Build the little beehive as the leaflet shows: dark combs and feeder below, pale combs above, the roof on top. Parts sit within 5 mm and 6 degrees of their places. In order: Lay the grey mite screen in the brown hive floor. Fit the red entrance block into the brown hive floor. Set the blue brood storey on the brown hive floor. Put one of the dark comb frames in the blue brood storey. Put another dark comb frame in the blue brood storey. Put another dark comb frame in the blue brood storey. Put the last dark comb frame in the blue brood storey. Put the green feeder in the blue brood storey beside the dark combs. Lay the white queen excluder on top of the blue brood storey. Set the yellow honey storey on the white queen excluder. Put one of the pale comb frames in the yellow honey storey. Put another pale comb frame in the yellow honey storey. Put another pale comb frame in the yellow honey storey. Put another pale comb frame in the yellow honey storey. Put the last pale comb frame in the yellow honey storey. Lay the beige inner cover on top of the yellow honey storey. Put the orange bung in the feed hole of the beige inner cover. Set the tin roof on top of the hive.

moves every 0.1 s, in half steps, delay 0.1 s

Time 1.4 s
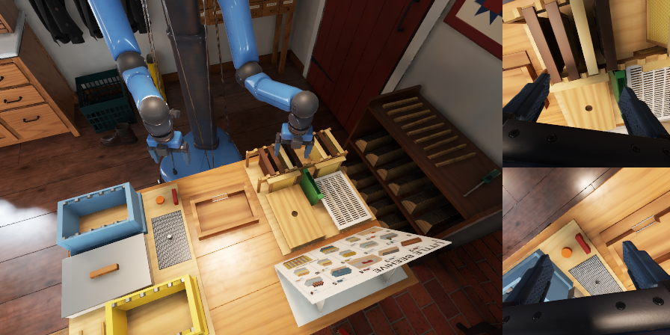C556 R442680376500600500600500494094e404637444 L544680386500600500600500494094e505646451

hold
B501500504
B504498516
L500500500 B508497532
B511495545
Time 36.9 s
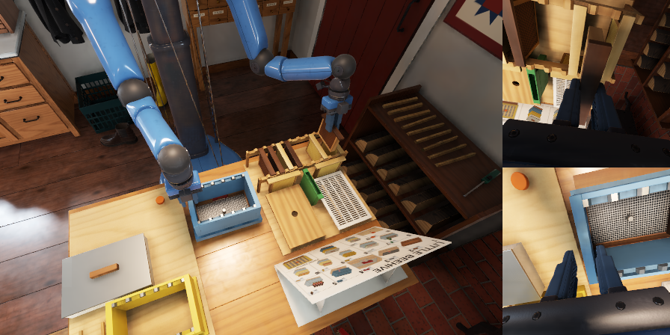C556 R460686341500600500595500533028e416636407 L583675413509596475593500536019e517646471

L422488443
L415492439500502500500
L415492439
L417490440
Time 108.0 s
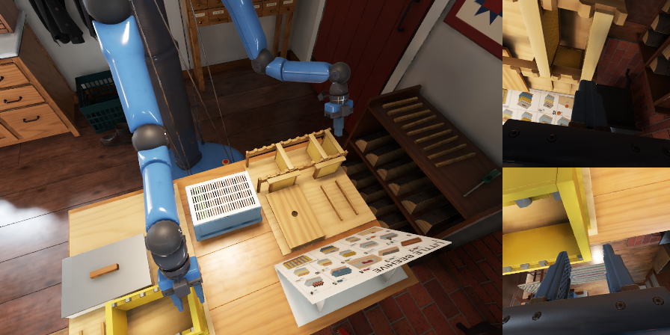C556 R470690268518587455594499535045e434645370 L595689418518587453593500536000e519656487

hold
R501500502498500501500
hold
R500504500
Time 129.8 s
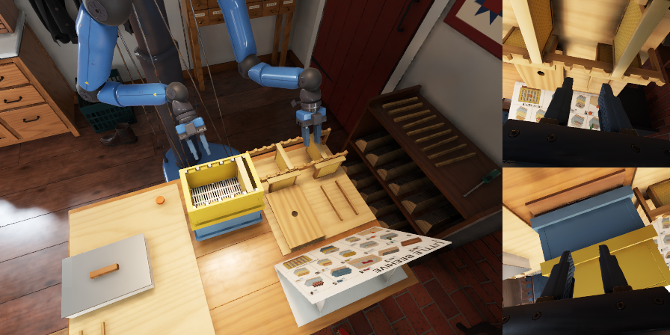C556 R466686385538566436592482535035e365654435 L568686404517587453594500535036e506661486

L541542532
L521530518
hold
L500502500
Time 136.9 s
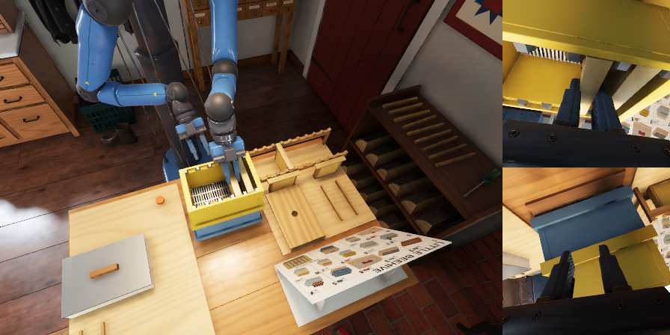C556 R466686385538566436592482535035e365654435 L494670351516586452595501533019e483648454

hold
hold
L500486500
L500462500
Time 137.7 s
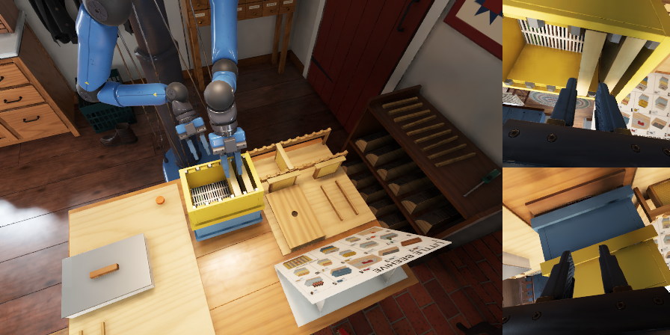C556 R466686385538566436592482535035e365654435 L495659352516586452595500531027e483646451

L558498573496530489500
L565514581496534489500
L564522584496534489500
L563524582496534489500
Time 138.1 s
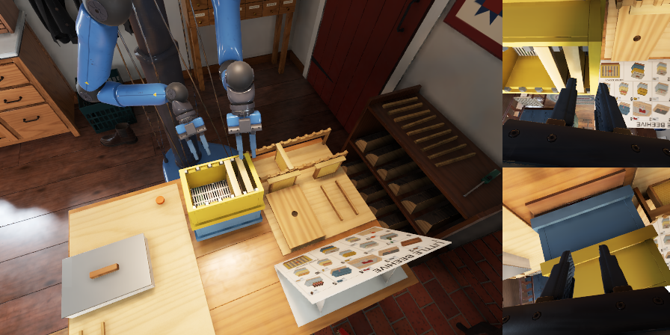C556 R466686385538566436592482535035e365654435 L507657367511584446599493510027e489654463

L562522580498534488500
L560522580498534488500
L561524582496532489500
L563524582496532489500
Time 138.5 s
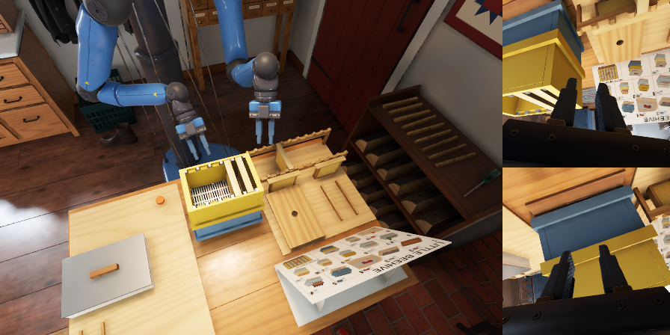C556 R466686385538566436592482535035e365654435 L521661385503581442597484484027e494661479

L563522582496534489500
L561522582496534489500
L560526580496532489500
L558532579496532489500
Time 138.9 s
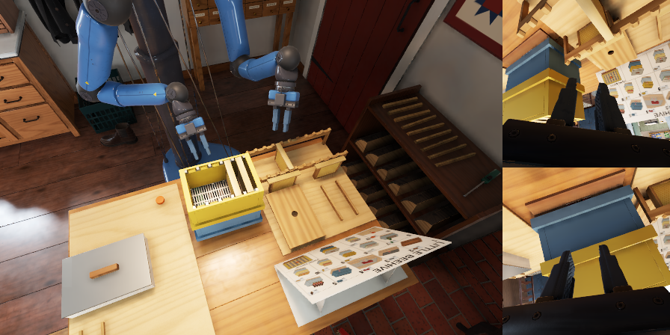C556 R466686385538566436592482535035e365654435 L535667403495579439589475461027e497665491

L553548570496530489500
L542568557499524490500
L529574539500514494500
L515564518501506497500
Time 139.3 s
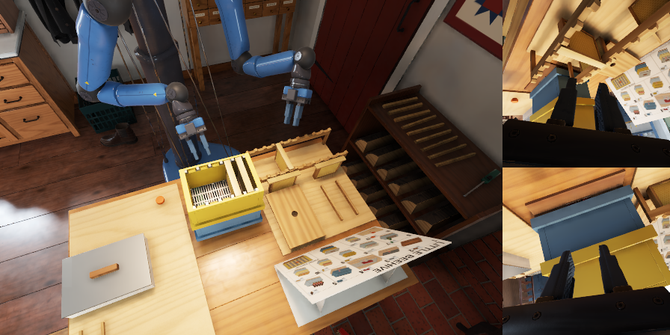C556 R466686385538566436592482535035e365654435 L547677419487578438576467443027e497666499

L504542505
L501516502499500498500
hold
hold
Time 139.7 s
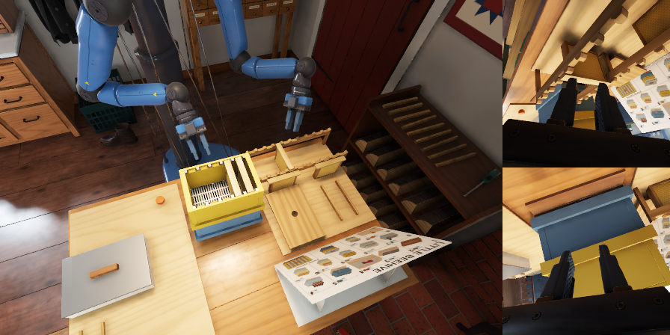C556 R466686385538566436592482535035e365654435 L549687421486578438573466441027e495667502

hold
R500496500 L500496500
R500484500e499484503 L499486498e502484499
R500470500e499468503 L499470498e500468500
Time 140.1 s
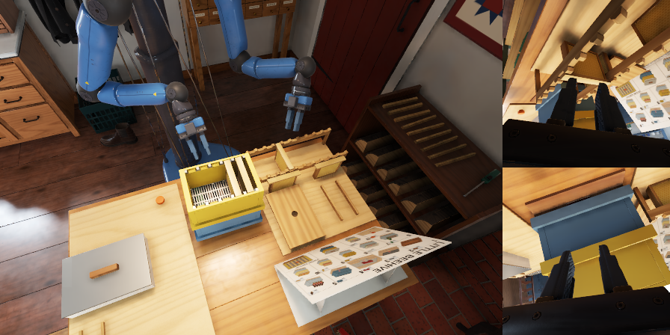C556 R466685385538566436592482535035e365654435 L549686421486578438573466441027e495667502

R498458501e501460502 L498458501e502458499
R498450501e501460502 L499450503e503458497
R500450500e501460502 L501450502e503458497
R500458500e501460502 L500458500e502458499
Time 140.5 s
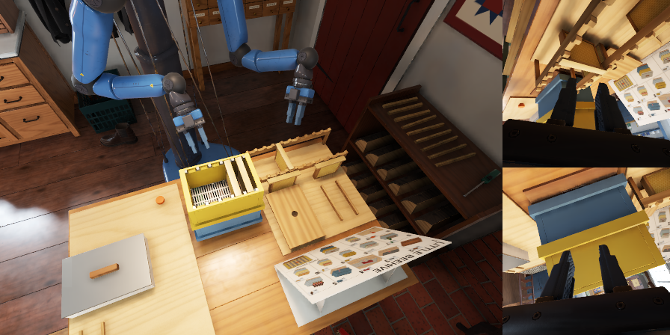C556 R466677385538566436592482535035e365646435 L549678421486578439573466441027e495659501

R500460500e500460500 L500460500e502460499
R500462500e500460500 L500462500e502460499
R500460500e501460502 L500460500e502460499
R500460500e501460502 L500460500e502460499
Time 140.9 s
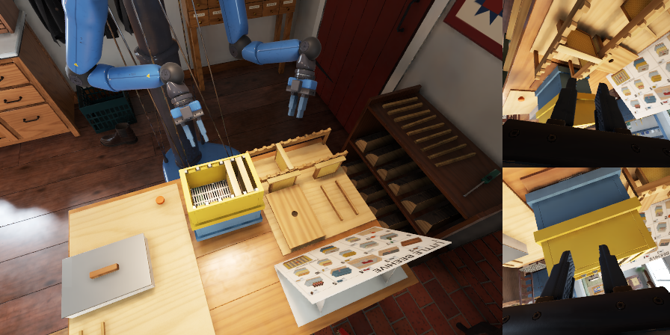C556 R466666385538567436592482535035e365637435 L549667421486578439573466441027e496650501

R500462500e500460500 L500462500e502460499
R500470500e498460501 L500470500e498460501
R500484500e498470501 L500484500e498472501
hold
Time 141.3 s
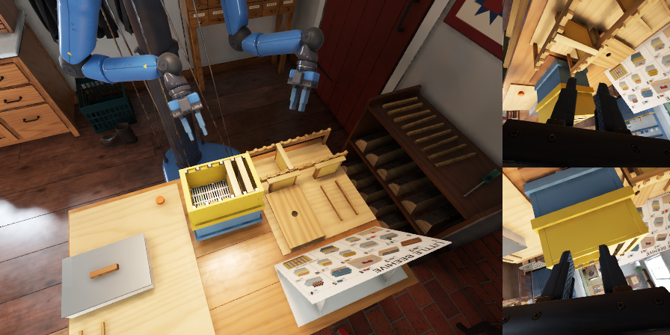C556 R466659385538566436592482535035e365628435 L549660421486578438573466441027e495641501

hold
hold
hold
B500501500
B502506496
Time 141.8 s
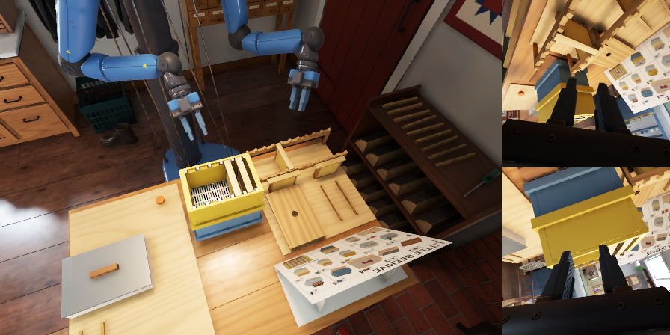C556 R466659385538566436592482535035e365627435 L549660421486578439573466441027e495640502

B506514488
R503498503 B511523479
B515532472
B518540465
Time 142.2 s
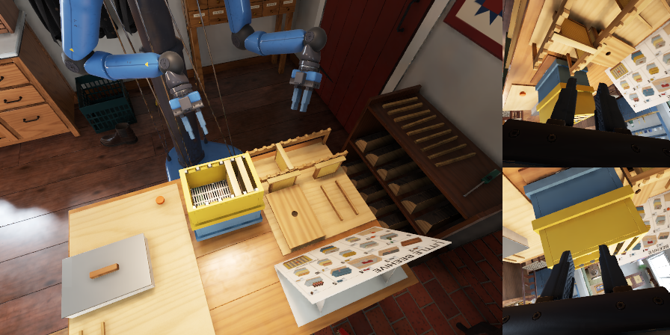C556 R467659387536566434593481532035e369627441 L551659420485578439571466438027e501640502

B521547459
B524552455
B527555451
B528557448
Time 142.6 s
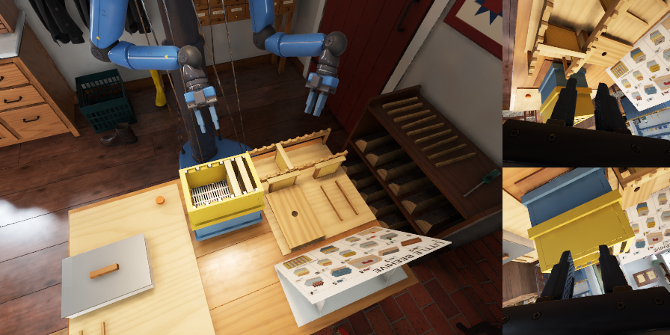C556 R476659393527566430596482520035e384627458 L564660416477578441563466430027e523640503

L501500497 B529559447
B529560447
B528558448
B526555451
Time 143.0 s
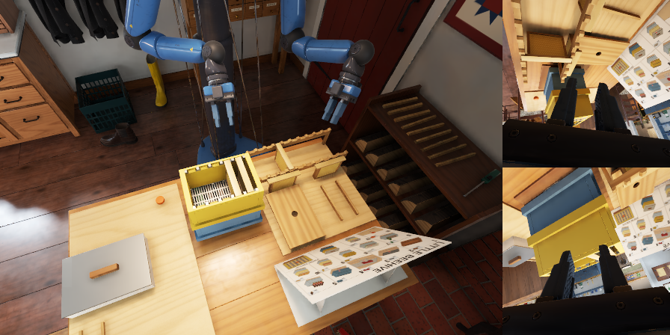C556 R487659398516566427598482504035e408627478 L578660406468578446551466421027e552640499

B524551455
B521545460
B517538466
B513530472
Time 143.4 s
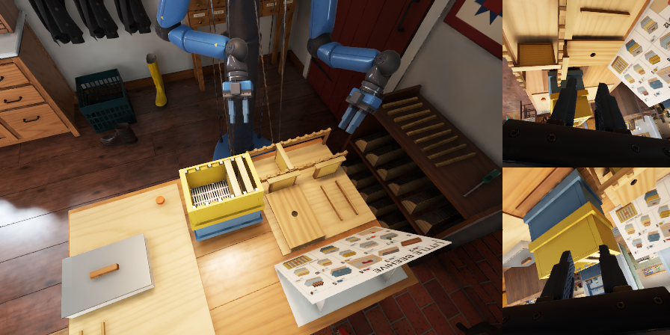C556 R499659402505566425598482490035e430627492 L589660397460577451539466415027e576640493

B510522480
B506513489
hold
hold
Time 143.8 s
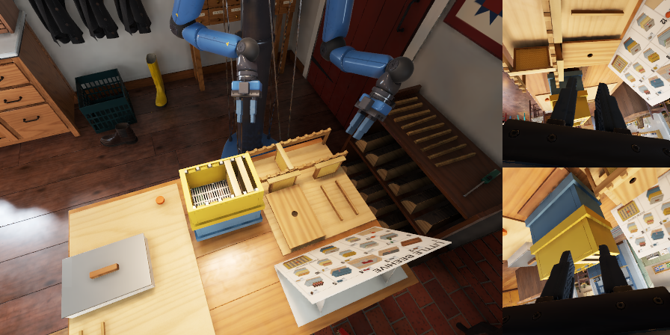C556 R504659403500566425597482484035e441627497 L593660392457578454534466412027e587640489

R506498500503496501500
R525500498506488504500
R549520493509480507500
R569546490514474510500
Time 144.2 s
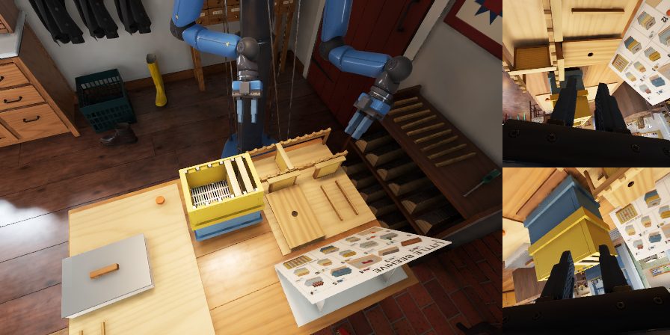C556 R505659403502568427598483488035e442629495 L592660392458578454534466412027e587640489

R578562492517470511500
R578568492517468511500
R576572492517468511500
R574572493517468511500
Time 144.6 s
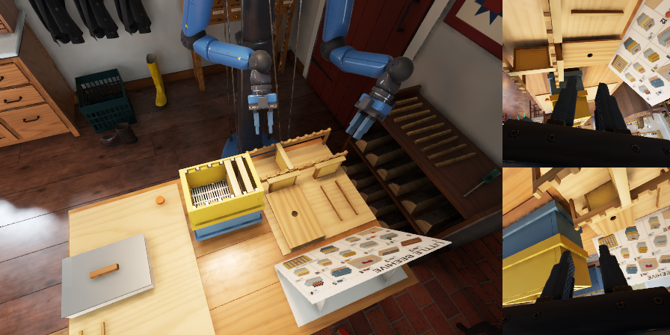C556 R522671400511576436599492508035e452635487 L593660392457578454534466412027e587640489

R574574493517468511500
R570574494515472512500
R552564496512480509500
R529548498508488504500
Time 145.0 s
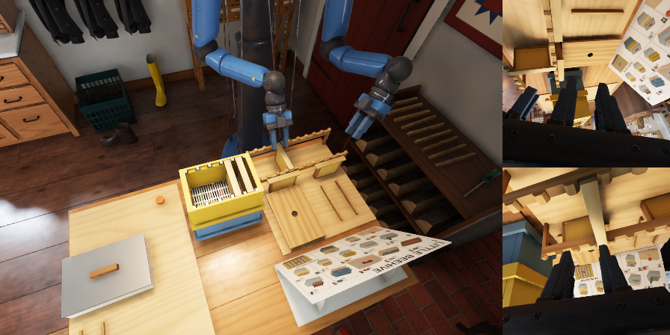C556 R536686399517584448596498528035e465640477 L592660392457578454534466412027e587640489

R511526500504494501500
hold
hold
hold
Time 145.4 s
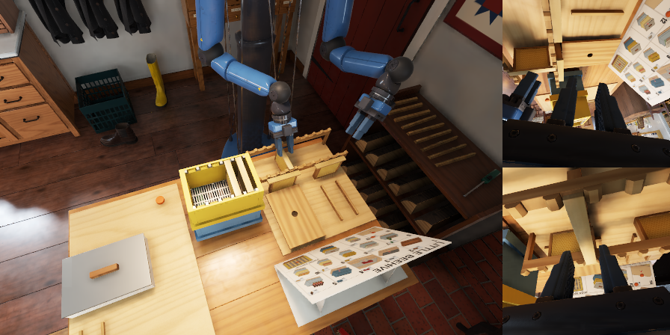C556 R542695398518587454593499536035e468640474 L593660392457578454534466412027e587640489

hold
hold
R499500498
R499500498
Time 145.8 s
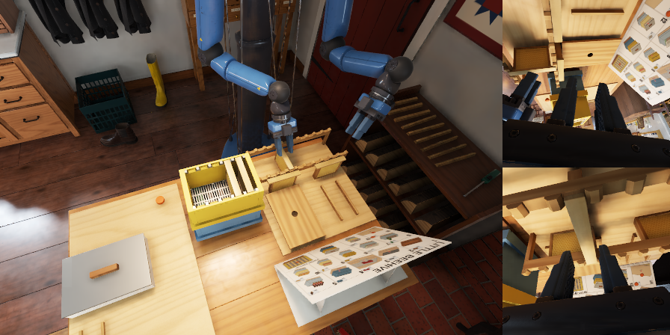C556 R542695398518587454593499536035e468640474 L593660392457578454534466412027e587640489

hold
R500500500
hold
hold
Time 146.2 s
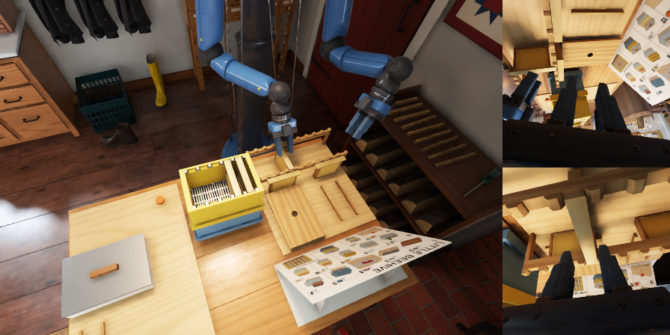C556 R542695398519587454593499536035e468640474 L593660392457578454534466412027e587640489

R504516501498498501500
R507532502
R504538501
R500536500
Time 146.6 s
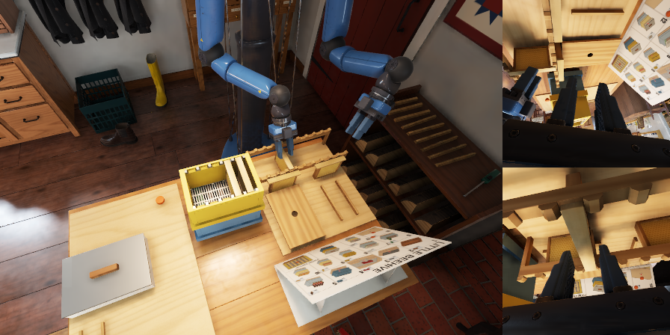C556 R543700398519586453593500537035e469641474 L593660392457578454534466412027e587640489

R498522501
hold
hold
R500498500500500500465
hold
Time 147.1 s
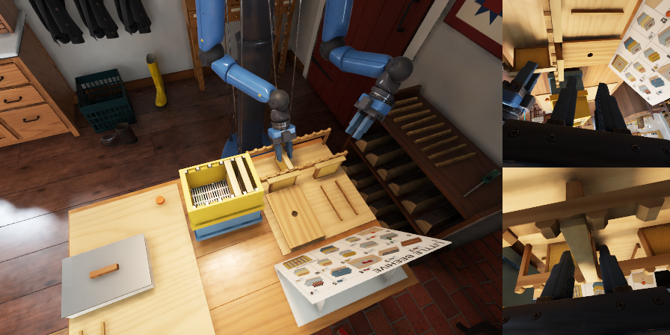C556 R543704398519586453593500537035e469641474 L593660392457578454534466412027e587640489

hold
hold
hold
hold
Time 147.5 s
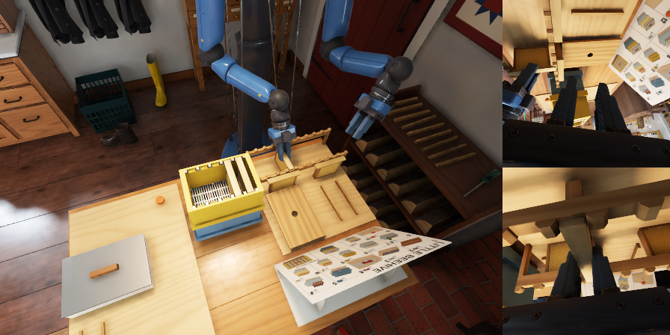C556 R543704398519586453593500537020e469641474 L593660392457578454534466412027e587640489

R501496502
R501476502
R500452500
R500426500
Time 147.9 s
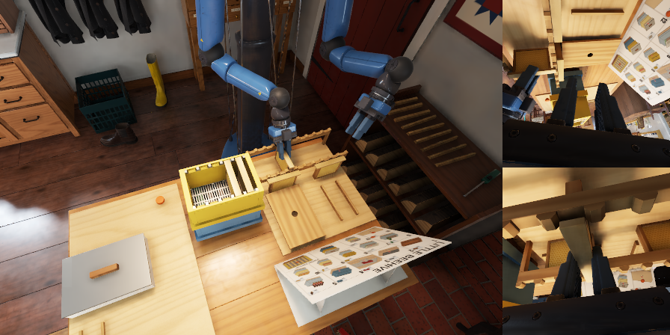C556 R543700398519586453593500537019e469641474 L593660392457578454534466412027e587640489

R500406500
R500396500
R500396500
R499396498
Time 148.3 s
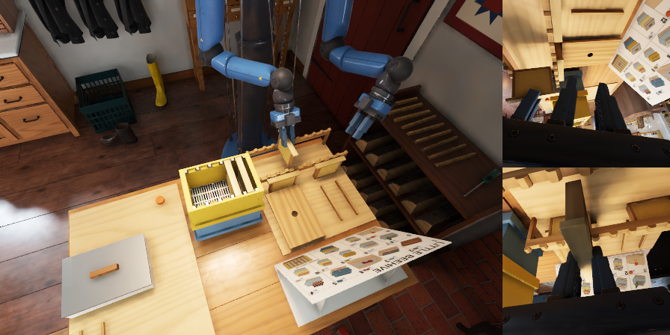C556 R543679398519586453593500537019e469641474 L593660392457578454534466412027e587640489

R499394496
R490398489
R477404478
R459422462
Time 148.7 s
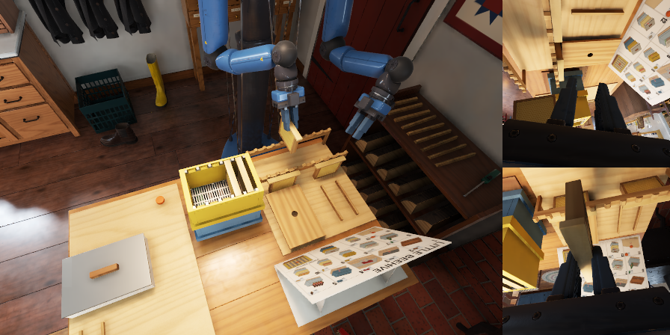C556 R541656397519586453593500537019e474641470 L593660392457578454534466412027e587640489

R440442445499502503500
R428462434
R424478429500502500500
R422484430
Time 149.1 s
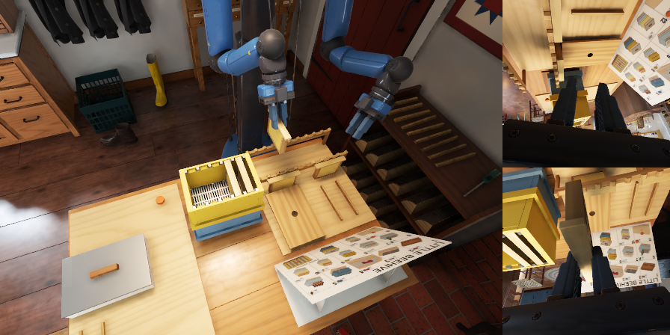C556 R527645384518586453593500536019e479641465 L593660392457578454534466412027e587640489

R422486430498502501500
R422488430499504503500
R422486430
R422486430
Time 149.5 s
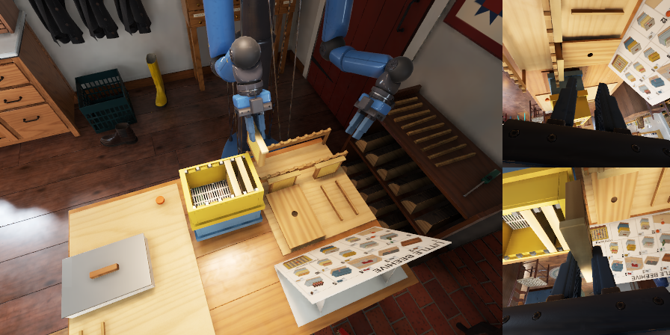C556 R510642369517587453594500535019e482641458 L593660392457578454534466412027e587640489

R421488428500502500500
R422492430
R426496435498502501500
R445508452
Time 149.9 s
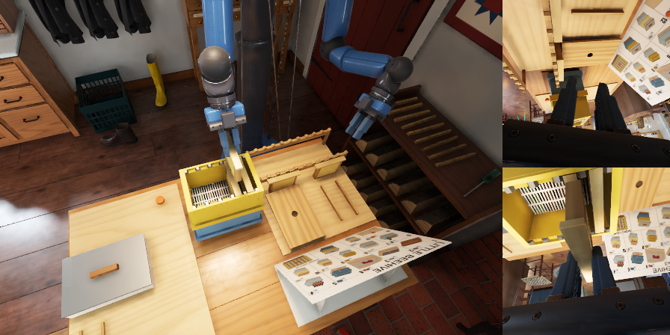C556 R492640354517587453594500534019e480639445 L593660392457578454534466412027e587640489

R466518470
R485512486
hold
hold
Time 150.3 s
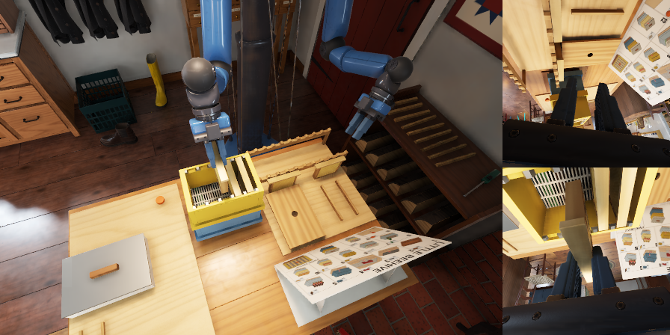C556 R485643348517586452594500534019e478638441 L593660392457578454534466412027e587640489

hold
R500526500
R500554500499502498500
R500578500
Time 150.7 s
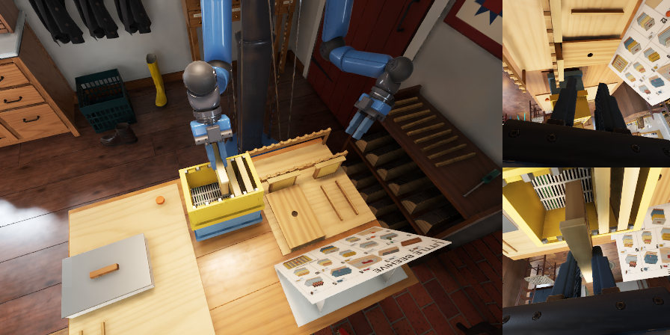C556 R486647348517586452594500534019e478638442 L593660392457578454534466412027e587640489

R500590500497500499500
R501580502496500499500
R501558502
R500534500
